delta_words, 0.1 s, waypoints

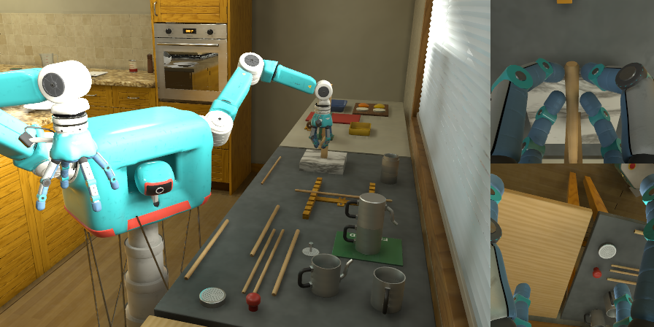R -315 344 807, 0 100 0, 74 0 67, 126, tips 0 -73 123, 72 0 123, 0 72 123, -72 0 123. L 297 524 1726, 1 100 0, -89 1 -46, 24, tips 0 19 123, 18 0 123, 0 -18 123, -19 0 122. Base. Camera 664, 0 33 94, 100 0 0

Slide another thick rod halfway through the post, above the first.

R right 0 L up 3 open 7t500504500i505500500m500495500r497500501 B499500500
